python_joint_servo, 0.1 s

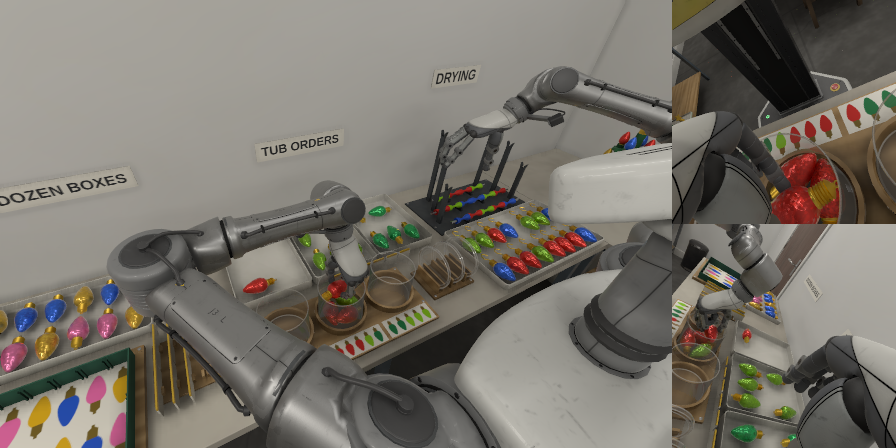R joints 82 100 -57 117 137 -60 -31, 518 -313 315, 7 16 -99, 38 91 17, 104, tips 9 -10 133, 25 112 135, 7 113 135, -11 113 131. L joints 81 49 -69 125 112 -85 -73, 467 87 94, 26 8 -96, 92 26 28, 20, tips 14 -24 134, 16 -72 135, 7 -48 68, -12 -47 60. Torso joints 589. Base. Camera 31 328 685, 69 -37 -62, -46 -89 2
right.servo_j([1.432, 1.743, -0.999, 2.043, 2.396, -1.049, -0.540])
right.gripper.move(0.104)
right.move_thumb(0.009, -0.010, 0.133)
right.move_index(0.025, 0.112, 0.135)
right.move_middle(0.007, 0.113, 0.135)
right.move_ring(-0.011, 0.113, 0.131)
left.servo_j([1.412, 0.862, -1.197, 2.176, 1.963, -1.482, -1.278])
left.gripper.move(0.020)
left.move_thumb(0.014, -0.024, 0.134)
left.move_index(0.016, -0.072, 0.135)
left.move_middle(0.007, -0.048, 0.068)
left.move_ring(-0.012, -0.047, 0.060)
torso.move(0.589)
base.move(0.000, 0.000, 0.000)

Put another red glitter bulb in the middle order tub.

right.servo_j([1.432, 1.742, -0.999, 2.044, 2.395, -1.049, -0.539])
left.servo_j([1.407, 0.866, -1.218, 2.219, 1.883, -1.464, -1.245])
left.gripper.move(0.005)
left.move_thumb(0.015, -0.035, 0.132)
left.move_index(0.017, -0.061, 0.132)
